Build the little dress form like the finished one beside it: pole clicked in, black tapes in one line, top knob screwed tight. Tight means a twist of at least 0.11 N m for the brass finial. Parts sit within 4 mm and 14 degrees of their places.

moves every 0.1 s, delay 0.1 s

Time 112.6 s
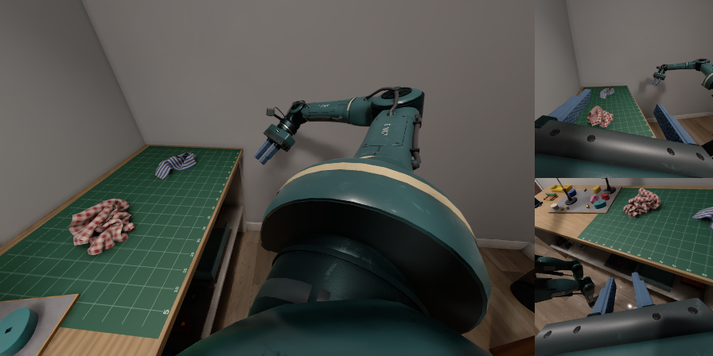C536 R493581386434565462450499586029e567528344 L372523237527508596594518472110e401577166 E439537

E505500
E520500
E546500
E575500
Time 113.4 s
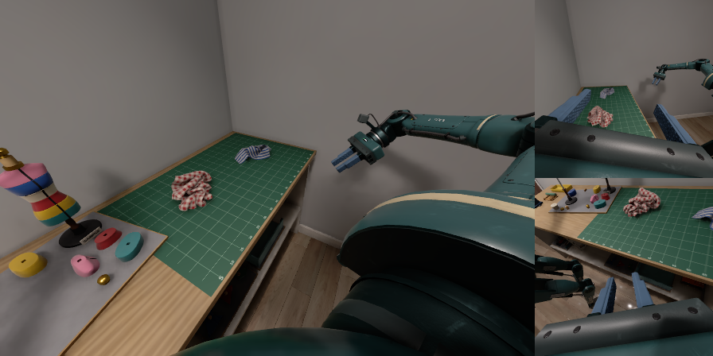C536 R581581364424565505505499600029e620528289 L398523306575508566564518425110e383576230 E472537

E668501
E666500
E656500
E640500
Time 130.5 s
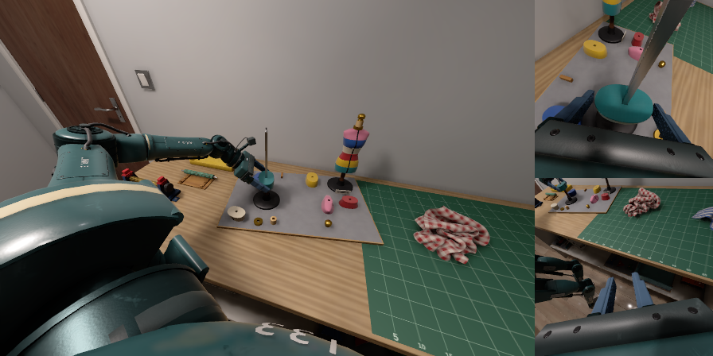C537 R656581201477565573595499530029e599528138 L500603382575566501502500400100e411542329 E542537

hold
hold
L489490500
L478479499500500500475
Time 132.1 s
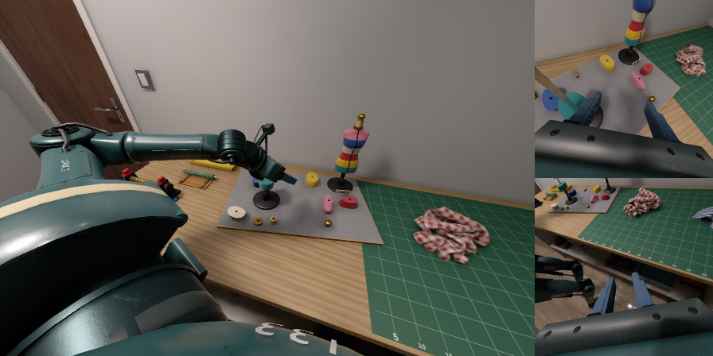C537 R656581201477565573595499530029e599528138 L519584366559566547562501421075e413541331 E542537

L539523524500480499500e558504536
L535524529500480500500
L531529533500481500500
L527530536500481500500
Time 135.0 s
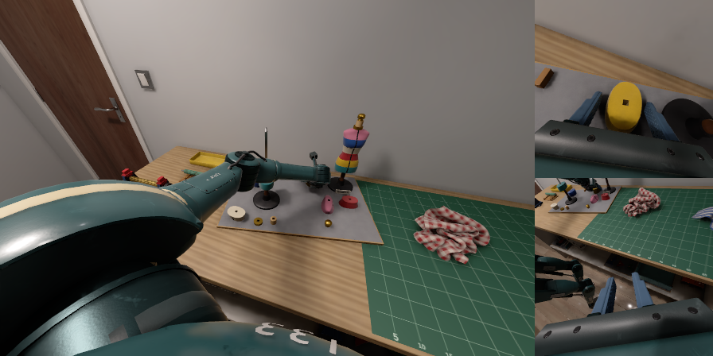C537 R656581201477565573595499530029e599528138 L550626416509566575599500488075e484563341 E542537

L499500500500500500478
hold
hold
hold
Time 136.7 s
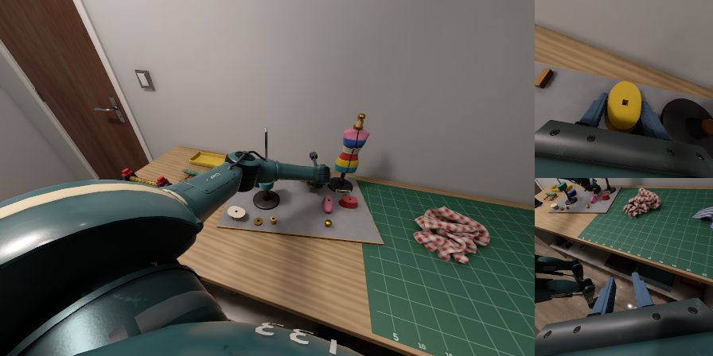C537 R656581201477565573595499530029e599528138 L550626416509566575599500488056e484563341 E542537

L500487499
L499472498
L494461493500499500500
L489458488
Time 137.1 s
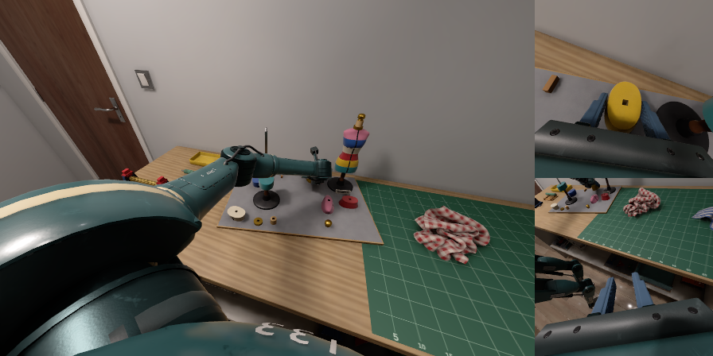C537 R656581201477565573595499530029e599528138 L549616414509566575599500488056e479558344 E542537

L485457482500498500500e473476510
L482458478e470475508
L481460475500498500500
L481461475500498500500
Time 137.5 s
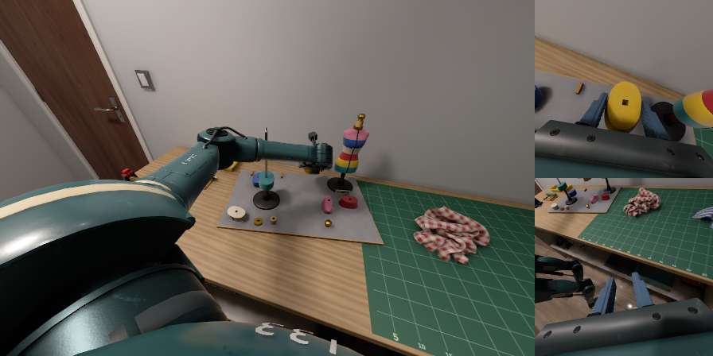C537 R656581201477565573595499530029e599528138 L542598405508565575600500490056e466548347 E542537

L481461476500498500500
L480460476500498501500
L480460476500497501500
L481460475
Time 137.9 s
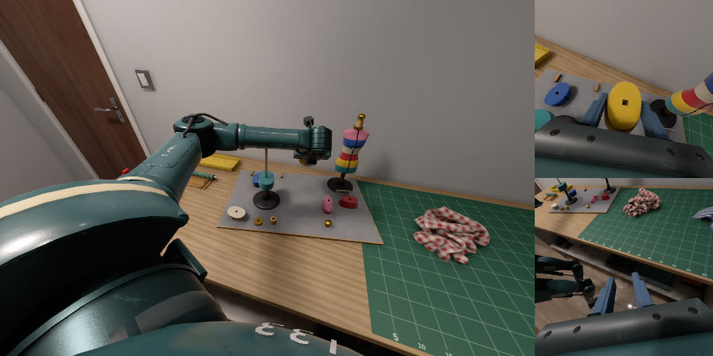C537 R656581201477565573595499530029e599528138 L534580394505565576600500493056e457541347 E542537

L481460475500498500500
L480460476500498500500
L481461476500497501500e488483498
L481461476e490481497
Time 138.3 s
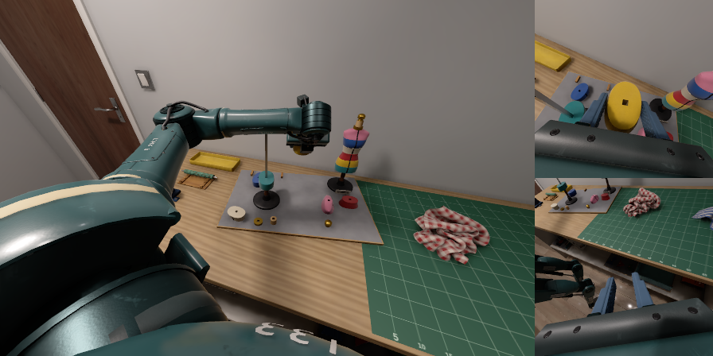C537 R656581201477565573595499530029e599528138 L526565385504565576600500495056e451537347 E542537

L482461476500498500500
L482463477500498500500
L485469481500498500500
L489478486
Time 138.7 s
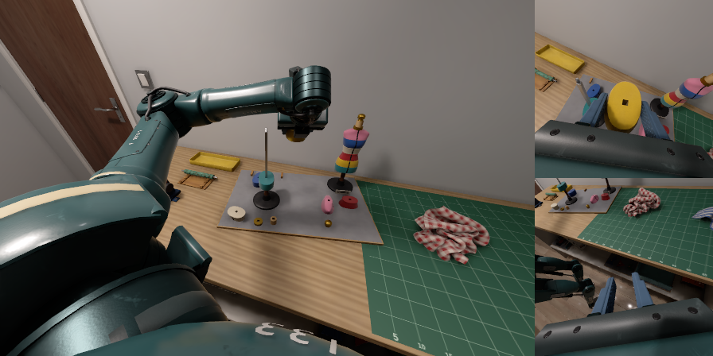C537 R656581201477565573595499530029e599528138 L518548374501565576600500498056e446529345 E542537

L495488493
hold
hold
L500500500
L499500501500499500500
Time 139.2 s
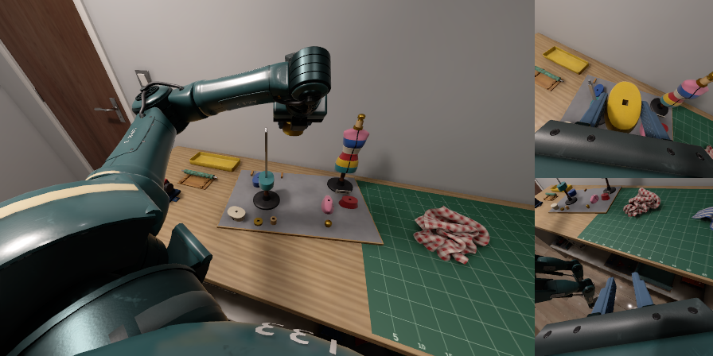C537 R656581201477565573595499530029e599528138 L517545372501565576600500499056e446528345 E542537

L493500505
L485501510
L473502518
L466503523
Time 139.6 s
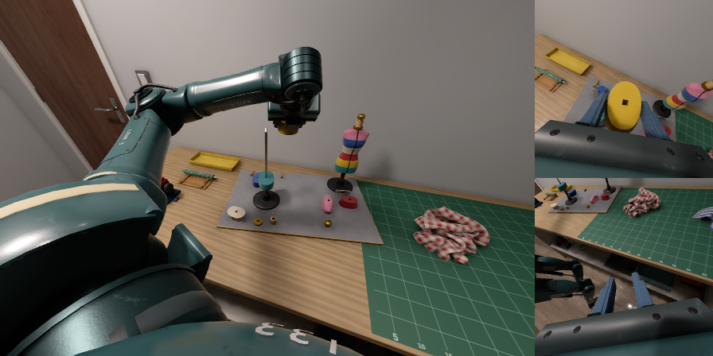C537 R656581201477565573595499530029e599528138 L510545376500565576600500500056e439530344 E542537

L470502520
L479501514
L486502509
L490503507
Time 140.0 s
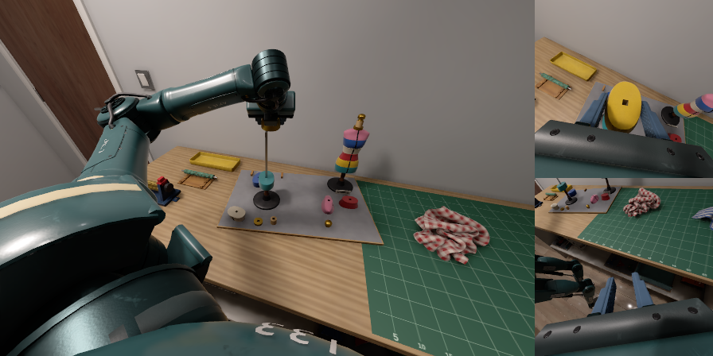C537 R656581201477565573595499530029e599528138 L501546382500565576600500500056e430532341 E542537

L493502504
L496502502
L499503501
L500506501
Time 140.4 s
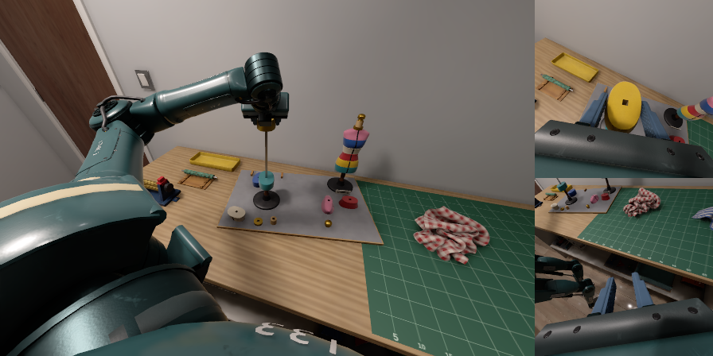C537 R656581201477565573595499530029e599528138 L498547384500565576600500500056e427533339 E542537

L500508500
L500509499
L500509500
L500509500
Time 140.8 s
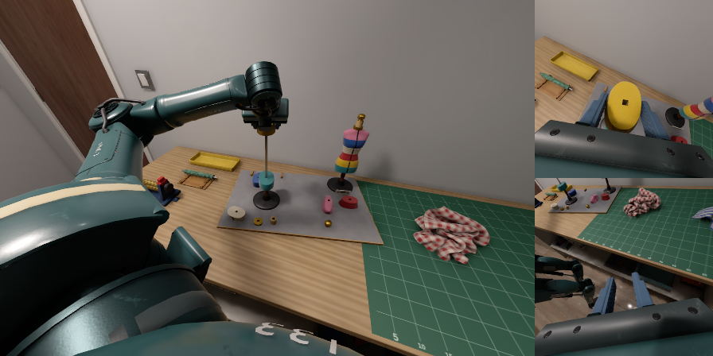C537 R656581201477565573595499530029e599528138 L498551384500565576600500500056e426534339 E542537

L500509500
L500508500
L500505500
hold
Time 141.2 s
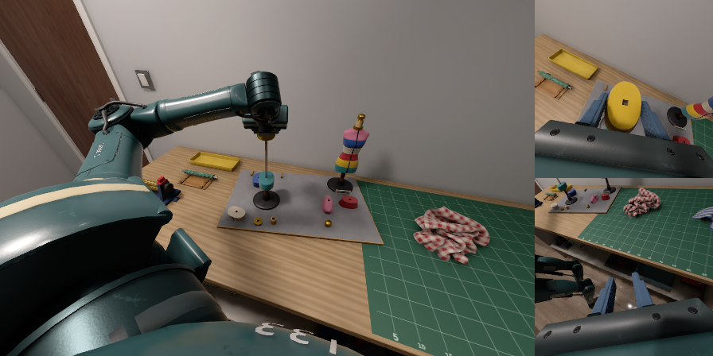C537 R656581201477565573595499530029e599528138 L498555384500565576600500500056e425535339 E542537

hold
L500512500
L500526500
L500536500e497506498
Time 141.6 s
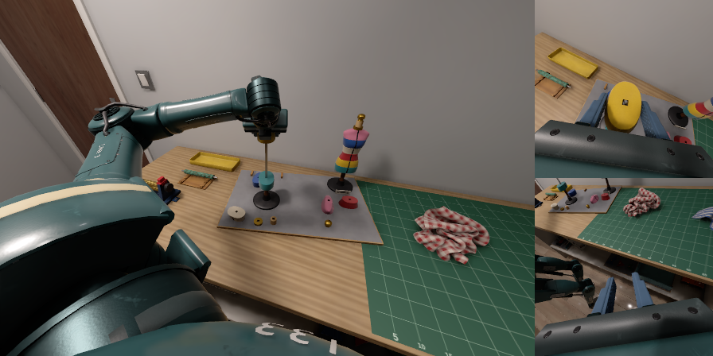C537 R656581201477565573595499530029e599528138 L498558384500565576600500500056e425536339 E542537

L500542500e496506498
L500545500
L500546500
L500544500
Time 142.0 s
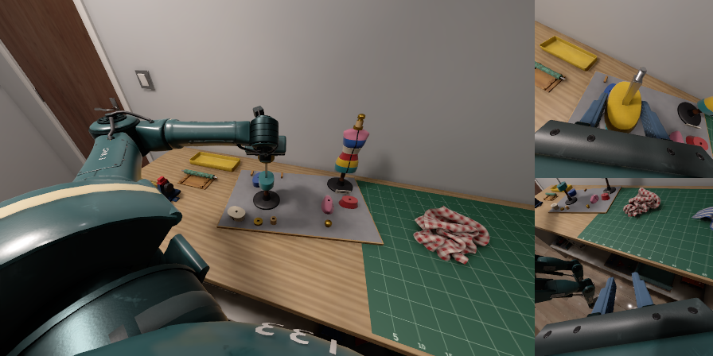C537 R656581201477565573595499530029e599528138 L498579384500565576600500500056e424541338 E542537

L500540500
L500531500
L500522500
L500515500
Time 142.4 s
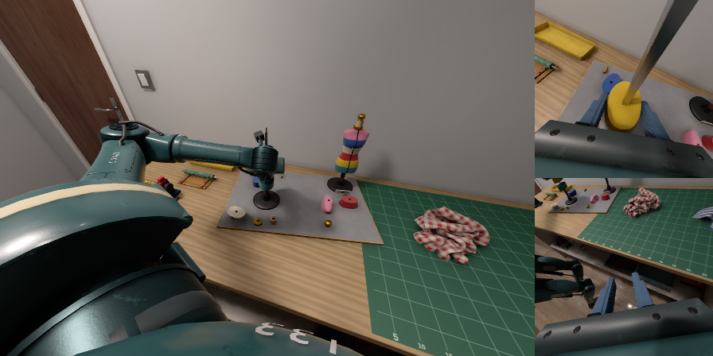C537 R656581201477565573595499530029e599528138 L498593384500565576600500500056e425544338 E542537

L500510500
L500505500
hold
hold
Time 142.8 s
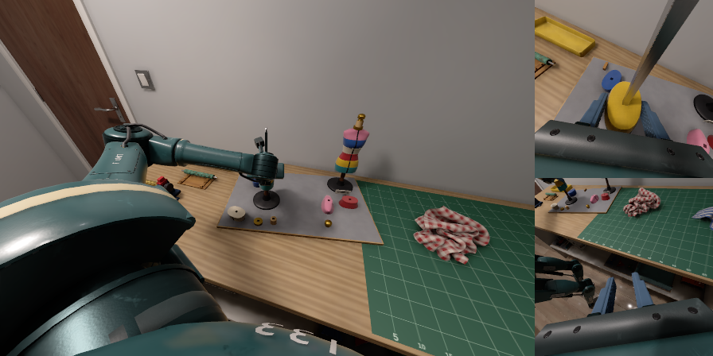C537 R656581201477565573595499530029e599528138 L498596384500565576600500500056e425545339 E542537

L500500500500500500513
hold
hold
hold
hold
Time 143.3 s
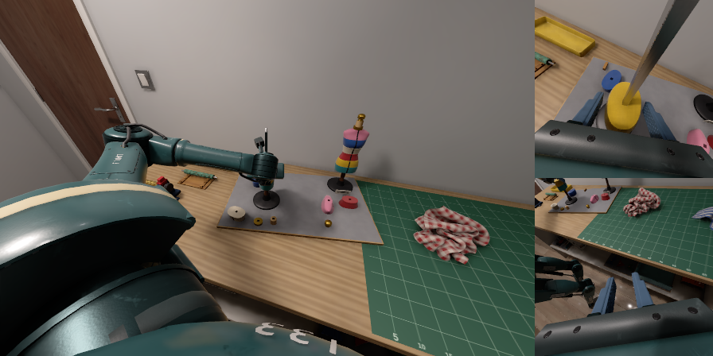C537 R656581201477565573595499530029e599528138 L498596384500565576600500500069e425545339 E542537

hold
L500491489
L501481478500500500521
L509476472
L520477472e521492511
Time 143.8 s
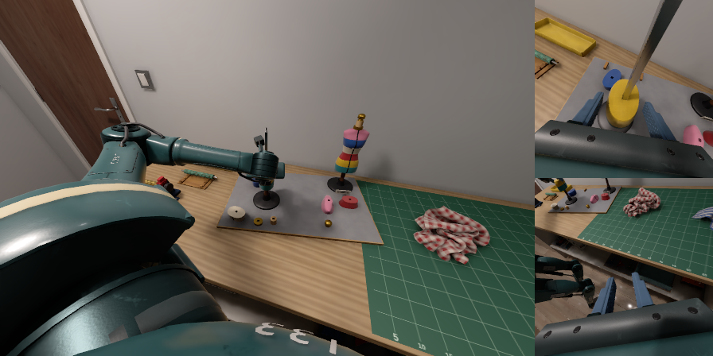C537 R656581201477565573595499530029e599528138 L498590378500565576600500500074e426544339 E542537

L536485480500501500500
L547494490500502500500
L552501496499502500500
L553503497499502500500
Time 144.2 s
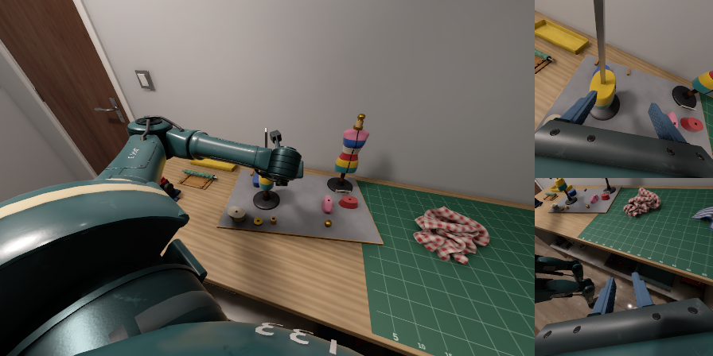C537 R656581201477565573595499530029e599528138 L515585371502565576600500498090e445543346 E542537

L553506497500503500500
L552510497500503500500
L550515497500503500500e548505499
L548519497500503500500
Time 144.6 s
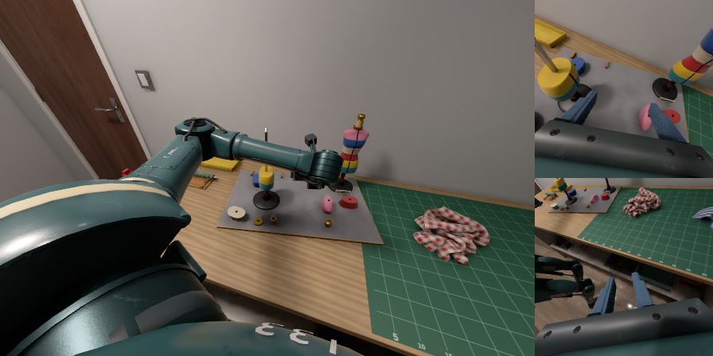C537 R656581201477565573595499530029e599528138 L538589370504565575600501495090e467546347 E542537

L546524497500503500500
L544528497500503499500
L542531497500503499500
L541532497
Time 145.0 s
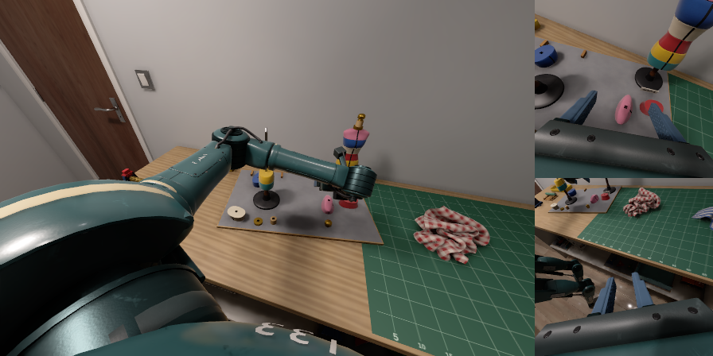C537 R656581201477565573595499530029e599528138 L558599369507566575600500491090e485552343 E542537

L541531497500502500500
L539530498500503500500
L533526498
L525520499500502499500
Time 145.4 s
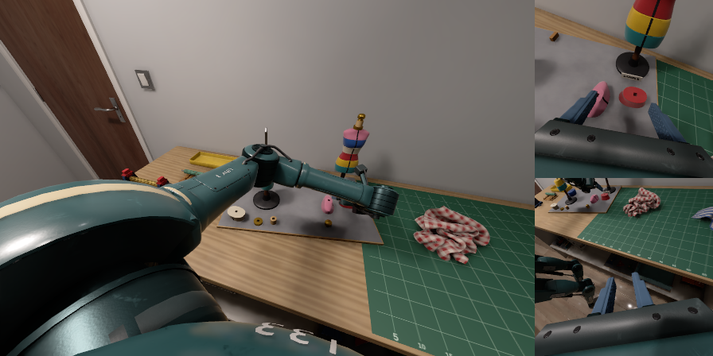C537 R656581201477565573595499530029e599528138 L575613368508566575599501488090e500559335 E542537

L513510500
hold
L500500500
hold
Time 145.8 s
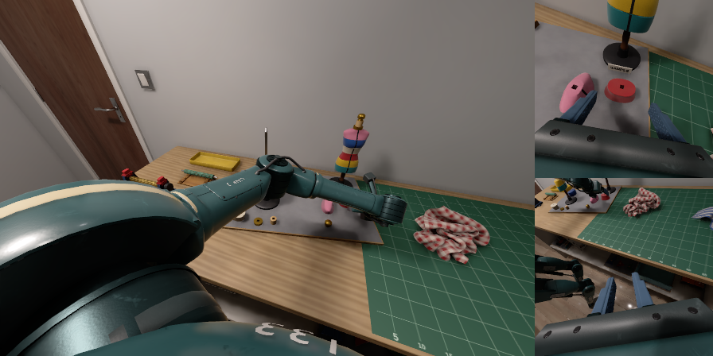C537 R656581201477565573595499530029e599528138 L580616368510566575599500487090e503560332 E542537

L500501502
L498506508499500500500
L497511515499499500500
L498513518
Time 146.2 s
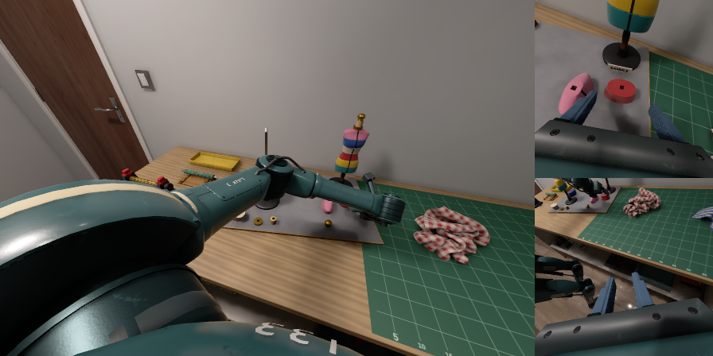C537 R656581201477565573595499530029e599528138 L579618370510566574599500487090e503561332 E542537

L500514518500499500500
L501515517e508502494
L502514515e509497494
L502507510
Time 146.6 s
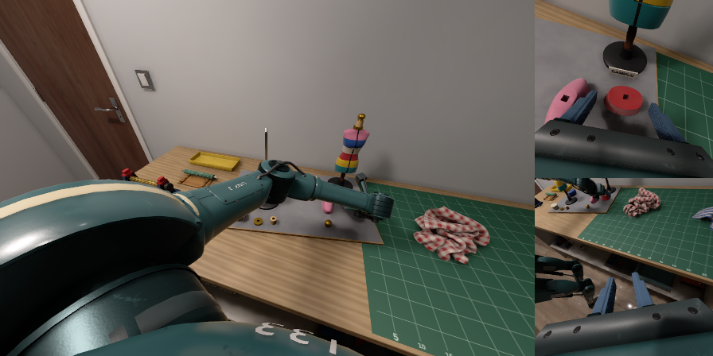C537 R656581201477565573595499530029e599528138 L579625378509566574599500488090e505562330 E542537

hold
hold
L499500500500500500478
hold
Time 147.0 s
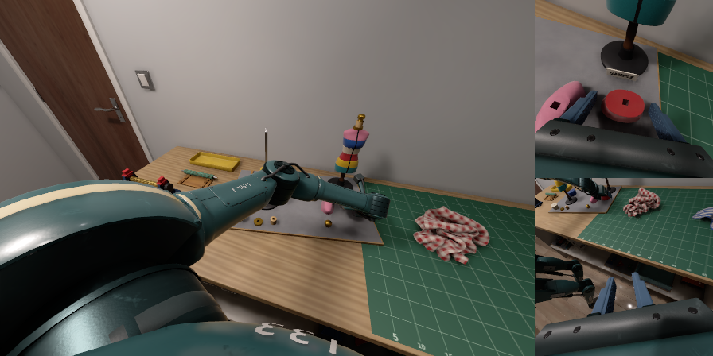C537 R656581201477565573595499530029e599528138 L580626379509566574599500488090e506562330 E542537

hold
hold
hold
hold
hold
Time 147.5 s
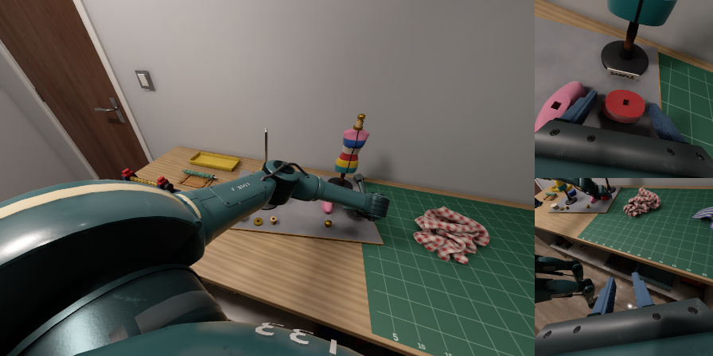C537 R656581201477565573595499530029e599528138 L580626379509566574599500488083e506562330 E542537

hold
L500500500
hold
hold
L500502500500500500497
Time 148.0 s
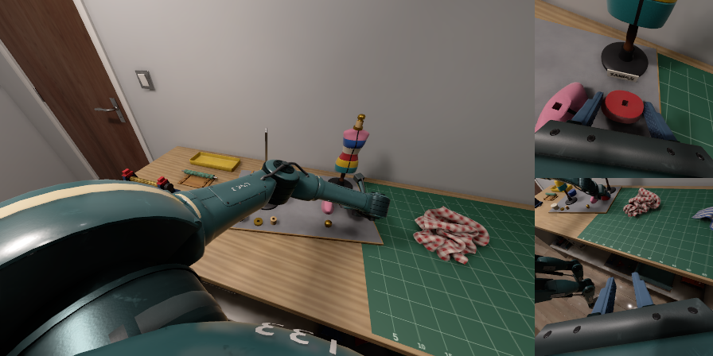C537 R656581201477565573595499530029e599528138 L580625379509566575599500488070e506562330 E542537

hold
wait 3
L500488500
L497473499499501500500
L489461496500506500500
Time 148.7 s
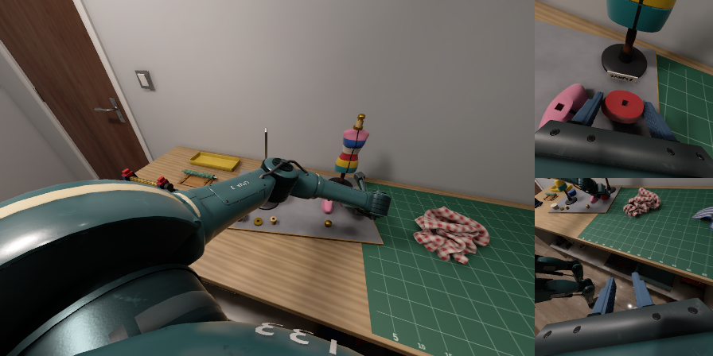C537 R656581201477565573595499530029e599528138 L579620379509566574599500488070e504559332 E542537

L479460492500511500500
L470462490500515500500
L465465487500518501500
L463466486500519501500
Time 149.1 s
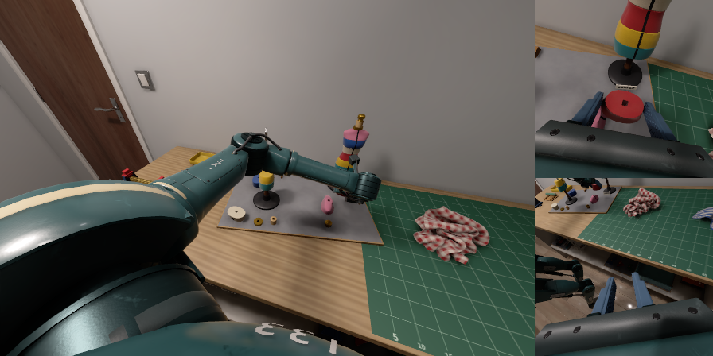C537 R656581201477565573595499530029e599528138 L569605375522566572596500471070e489551342 E542537

L463466486500519500500
L463467486500519500500e439478507
L462467486500519501500
L461467487500519501500
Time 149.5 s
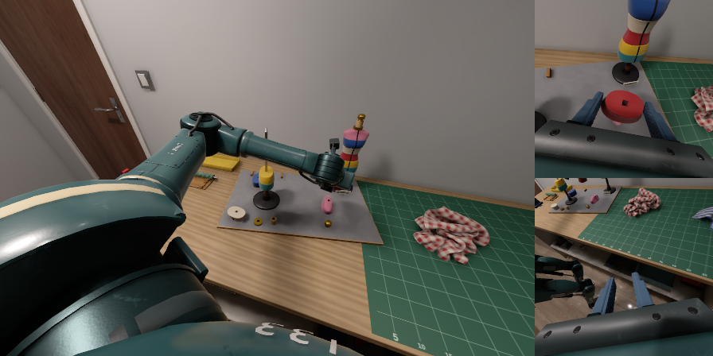C537 R656581201477565573595499530029e599528138 L551589368543566561581500442070e455539347 E542537

L461466489500519500500
L461467491500519500500
L460468493500519500500
L459468495500519500500
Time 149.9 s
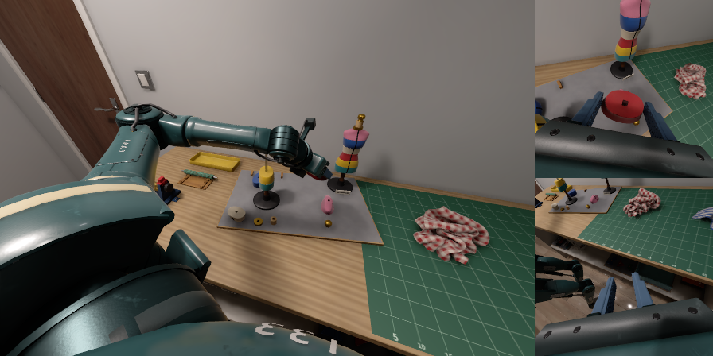C537 R656581201477565573595499530029e599528138 L537576364557566549565500424070e434536343 E542537

L459468497500519500500
L458469500500519500500
L457470502500519500500
L457470504500518500500
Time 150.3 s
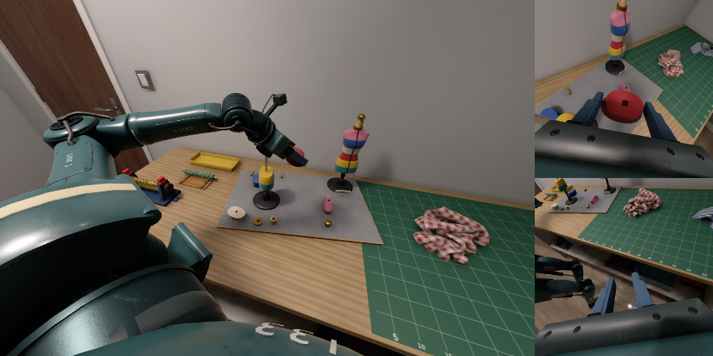C537 R656581201477565573595499530029e599528138 L516561363569566528537500407070e408539326 E542537

L456471506500518500500
L456472507500519500500
L458473507500519500500
L464477507500516500500
